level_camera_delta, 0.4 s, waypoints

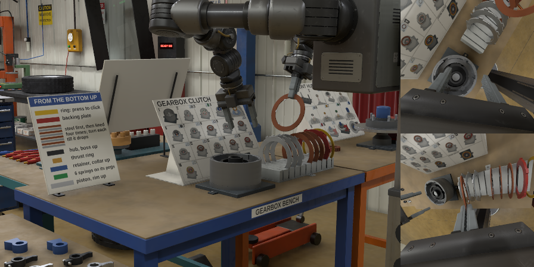R 316 173 1930, -26 93 -25, 67 36 65, 2. L 134 248 1754, 27 93 23, 88 -15 -44, 70. Camera 1268, 0 16 99, 100 0 0

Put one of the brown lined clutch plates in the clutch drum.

R451511455475500526498 L513459514509483484500
